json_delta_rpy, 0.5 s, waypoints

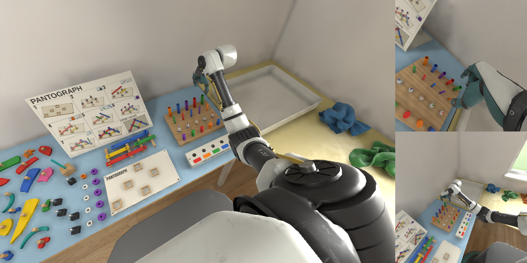R 586 -347 210, -1 1 -100, 99 17 -1, 42, tips 15 7 124, 15 84 125, 6 44 75, -10 40 66, -21 39 60. Base. Head -29 54. Camera 69 -40 702, 50 -28 -82, -48 -88 1

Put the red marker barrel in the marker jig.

{"arm": {"position": {"x": 63.9, "y": -0.3, "z": -88.8}, "rotation": {"roll": -0.2, "pitch": -0.3, "yaw": -0.1}, "grip": 0.18, "thumb": {"thumb_x": -0.1, "thumb_y": 17.1, "thumb_z": 0.0}, "index": {"index_x": -0.4, "index_y": -16.8, "index_z": 0.1}, "middle": {"middle_x": 0.0, "middle_y": -0.4, "middle_z": 0.2}, "ring": {"ring_x": 0.0, "ring_y": 0.2, "ring_z": 0.0}, "little": {"little_x": 0.6, "little_y": -0.7, "little_z": 0.2}}, "head": {"pan": 0.0, "tilt": -0.1}}
